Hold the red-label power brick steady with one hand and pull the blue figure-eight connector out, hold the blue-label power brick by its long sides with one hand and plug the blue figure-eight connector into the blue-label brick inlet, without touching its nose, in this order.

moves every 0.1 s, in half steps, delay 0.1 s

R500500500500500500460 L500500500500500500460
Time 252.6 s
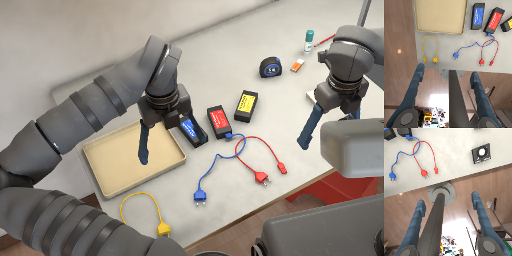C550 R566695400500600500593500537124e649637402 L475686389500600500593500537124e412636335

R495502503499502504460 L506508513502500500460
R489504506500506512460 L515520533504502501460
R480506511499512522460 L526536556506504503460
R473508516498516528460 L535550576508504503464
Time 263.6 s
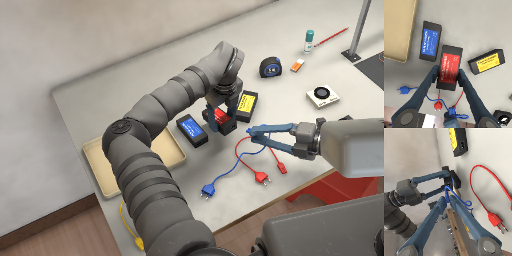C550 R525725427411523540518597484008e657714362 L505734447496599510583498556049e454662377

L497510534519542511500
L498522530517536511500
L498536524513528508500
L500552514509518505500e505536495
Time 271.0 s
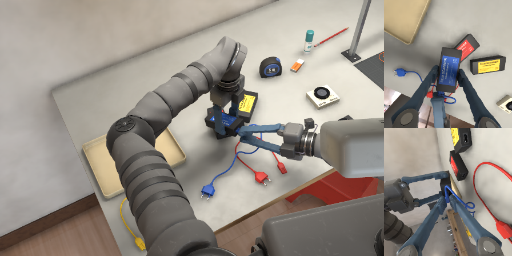C550 R517727429411522540517597485008e649717364 L508732443498600501564501577049e456662378

hold
hold
R491502505
R486504510
R482506513
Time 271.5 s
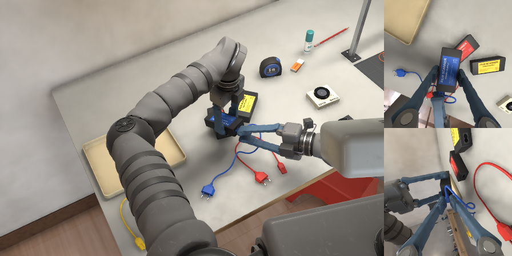C550 R516727430411522540517597485008e648717364 L508732443498600501564500577049e456662378

R479506517
R477506517
R477508519
hold
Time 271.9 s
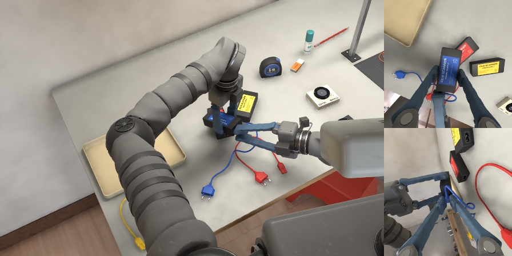C550 R514728432411522540517597485008e646717366 L507732444497600502564500577049e456662377

R486504510
R498500502
R505498497
R511496492
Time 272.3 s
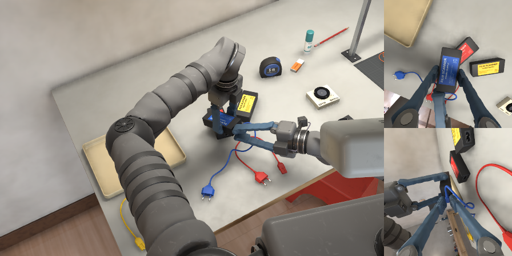C550 R514728432411522540517597485008e645717367 L507732443497600502564500577049e456662377

R514496488
R510496489
hold
R503498496
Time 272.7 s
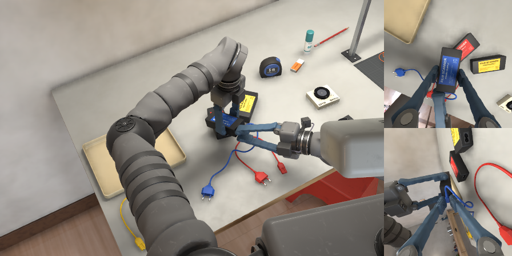C550 R515727431411522540518597485008e647717366 L509731442498600501564500577049e456662378

hold
hold
R502498498500500500522
hold
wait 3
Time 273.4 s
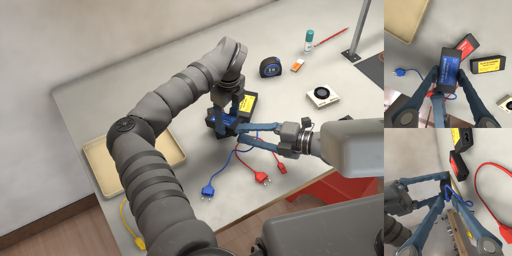C550 R516727430411522540518597485030e647717365 L508731442498600501564501577049e456662378

R500500500
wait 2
R521494483
R541488466 L496500501
R558482452 L479502505503506505500e489506494
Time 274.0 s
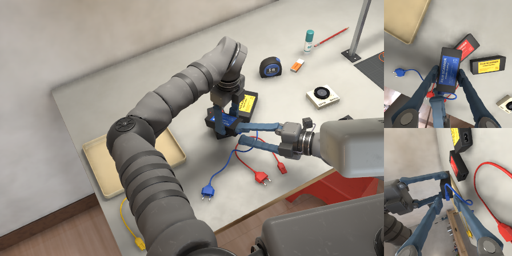C550 R517727429411522540518597485031e648717365 L508732442498600501564501577049e456662378

R558480450 L458504510509514507500
R541486466 L433508516514524512500
R521492481 L416512520518530515500
L408514521520534517500
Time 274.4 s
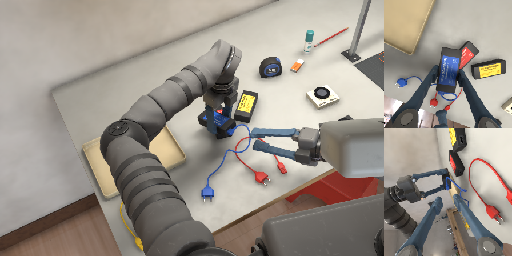C550 R526724422411523540518597485031e657716358 L501733444494600507570500571049e453662376

L408520521520534517500
L422530519518528515500
L441544516513522510500
L464556509509514505500
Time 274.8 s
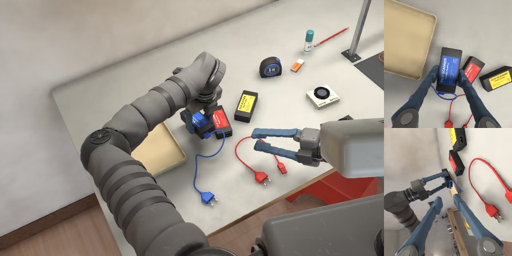C550 R526724422411522540518597485031e658716358 L487737448487597519582499557049e444662371

L481558505
L494550501
L498536500502500500521
L500520500
